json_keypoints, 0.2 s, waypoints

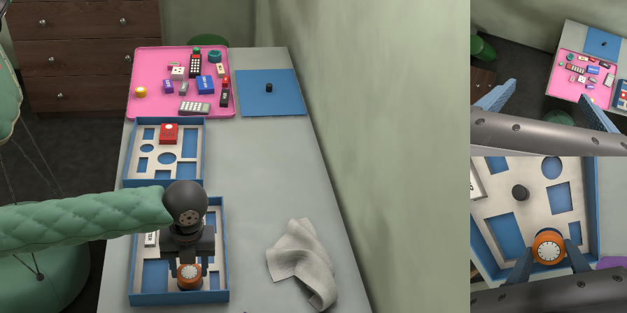R 672 -755 59, 0 0 -100, 100 -7 0, 53. L 584 383 479, 43 0 -90, 0 -100 0, 110. Base. Camera 659 -1447 966, 12 75 -65, 99 -14 2
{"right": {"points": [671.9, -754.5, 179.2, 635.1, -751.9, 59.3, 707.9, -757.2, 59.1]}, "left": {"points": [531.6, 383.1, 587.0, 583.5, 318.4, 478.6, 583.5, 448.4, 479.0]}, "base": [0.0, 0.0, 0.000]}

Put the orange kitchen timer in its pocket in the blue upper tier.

{"right": {"points": [672.0, -754.0, 169.0, 640.3, -752.1, 49.0, 703.2, -756.7, 48.9]}, "left": {"points": [531.4, 383.3, 587.0, 583.4, 318.7, 478.6, 583.4, 448.7, 479.0]}, "base": [0.0, 0.1, 0.000]}
